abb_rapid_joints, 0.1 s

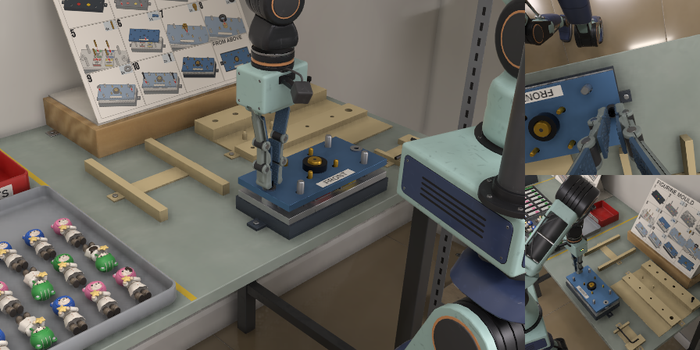R joints 4 39 54 128 -54 39 -108, 306 251 889, 0 0 -100, -30 95 0, 10. Torso joints 386. Base. Camera -579 741 1436, 77 -42 -48, -47 -88 2
MoveAbsJ [3.7,39.5,53.8,128.1,-53.7,39.4,-108.3], vmax, fine, tool0;
g_MoveTo 10.5;
Set_torso [386.1];
Set_base [0.0,0.0,0.0];

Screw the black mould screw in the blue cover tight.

MoveAbsJ [1.8,37.8,51.2,128.3,-51.3,37.6,-98.0], vmax, fine, tool0;
g_MoveTo 0.0;
Set_base [0.0,-0.1,0.0];
